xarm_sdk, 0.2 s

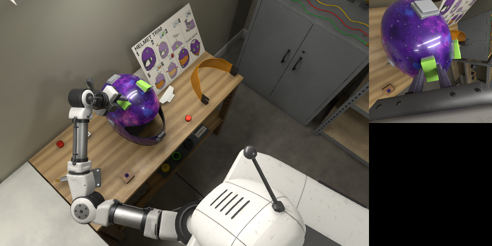R 729 -267 1076, -17 -58 -80, -24 -76 60, 31. Base. Camera 260 133 2083, 19 -41 -89, -86 -51 5
arm.set_servo_cartesian([728.9, -266.9, 1076.3, 142.9, -0.8, -17.2])
arm.set_gripper_position(239)
base.move(0.0, 0.0, 0.0)

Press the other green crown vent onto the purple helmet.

arm.set_servo_cartesian([731.9, -272.4, 1078.3, 143.6, -0.5, -17.0])
arm.set_gripper_position(0)
base.move(-0.1, 0.1, 0.0)
